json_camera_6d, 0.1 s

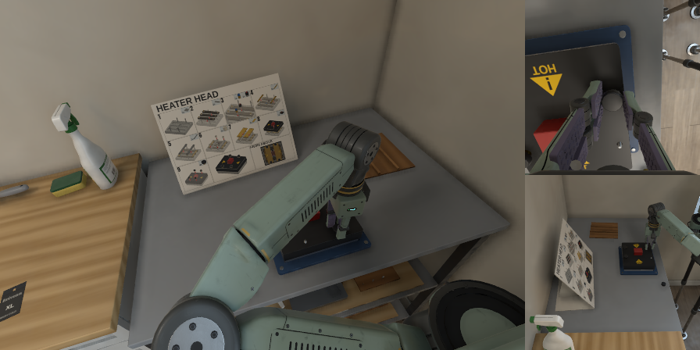R 183 124 603, 11 71 69, 11 68 -72, 24. Base. Camera 1459, -11 -71 -69
{"arm": {"position": [0.183, 0.124, 0.603], "rotation": [0.987, -0.161, 0.004, 0.115, 0.684, -0.720], "gripper": 0.024}, "base": [0.000, 0.000, 0.000]}

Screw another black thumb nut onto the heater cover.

{"arm": {"position": [0.183, 0.124, 0.603], "rotation": [0.910, 0.206, -0.359, -0.398, 0.672, -0.624], "gripper": 0.019}, "base": [0.000, 0.000, 0.000]}
